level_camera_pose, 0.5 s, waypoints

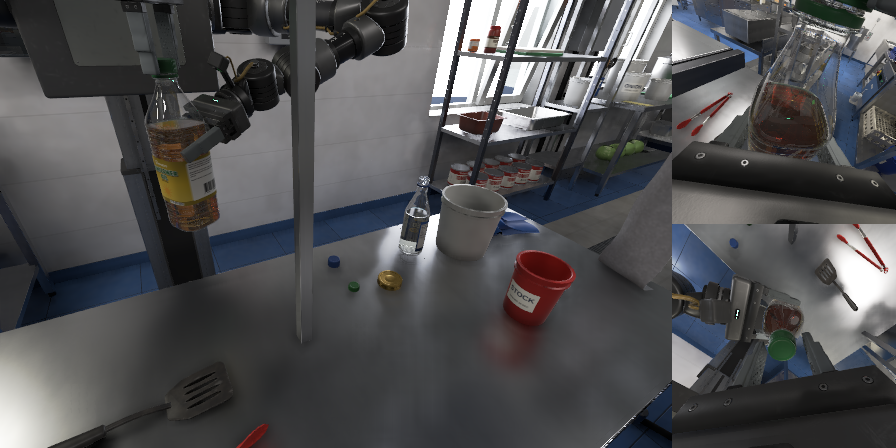R -253 62 533, 0 100 1, -6 1 -100, 50. L -257 188 527, -54 37 -75, -81 0 59, 75. Camera 533, 2 52 85, 100 -5 0
R437515383500600501494501400050 L436547382446537425419500559075

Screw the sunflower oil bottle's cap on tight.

R437505384500600500493500400062 L436547382446537425419500559065
